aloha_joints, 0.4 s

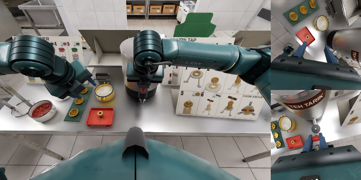R joints 85 21 -80 116 -114 101 94, 424 -32 240, 38 -3 -92, -7 -100 0, 21. L joints 102 59 -95 138 73 -81 -57, 390 183 251, 42 -5 -90, 60 -73 32, 60. Torso joints 414. Base. Head 0 48. Camera 108 0 560, 67 0 -74, 0 -100 0
[1.776, 1.027, -1.663, 2.409, 1.282, -1.417, -0.989, 0.55, 1.480, 0.373, -1.404, 2.021, -1.989, 1.770, 1.635, 0.19, 0.414, 0.000, 0.000, 0.000, 0.000, 0.838]

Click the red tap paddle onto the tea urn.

[1.776, 1.029, -1.662, 2.409, 1.282, -1.417, -0.991, 0.55, 1.480, 0.373, -1.404, 2.010, -1.990, 1.765, 1.623, 0.09, 0.414, 0.000, 0.000, 0.000, 0.001, 0.837]
